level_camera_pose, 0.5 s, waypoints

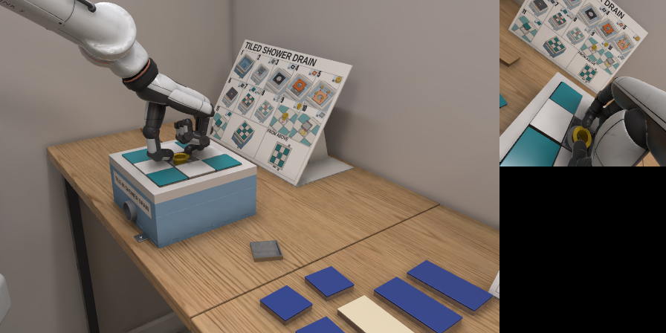R -136 380 882, -1 100 1, 81 0 58, 13, tips 25 41 155, 25 88 156, 9 62 94, -14 59 84, -30 58 76. Base. Camera 492, 0 41 91, 100 -1 0
R466595471499600501581500558013t500500500i500500500m500500500r500500500l500500500 B500500500

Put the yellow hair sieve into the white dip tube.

R466595471500600502582499558015t500498500i500501500l500500501
